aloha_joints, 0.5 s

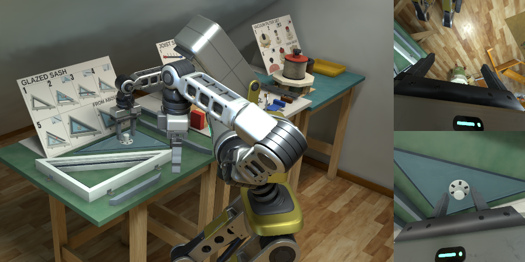R joints 105 80 -109 108 -89 85 -98, 383 -398 38, -1 0 -100, 81 58 -1, 52. L joints 10 128 36 121 -32 101 -133, 229 253 319, 0 0 -100, 0 100 0, 110. Torso joints 269. Base. Camera 290 1282 906, -10 -89 -45, -100 8 6
[0.180, 2.230, 0.627, 2.120, -0.566, 1.770, -2.318, 1.00, 1.825, 1.394, -1.911, 1.880, -1.555, 1.478, -1.717, 0.47, 0.269, 0.000, 0.000, 0.000]

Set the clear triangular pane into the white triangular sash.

[0.180, 2.230, 0.627, 2.120, -0.566, 1.770, -2.318, 1.00, 1.799, 1.397, -1.920, 1.884, -1.575, 1.439, -1.715, 0.11, 0.269, 0.000, 0.000, 0.000]
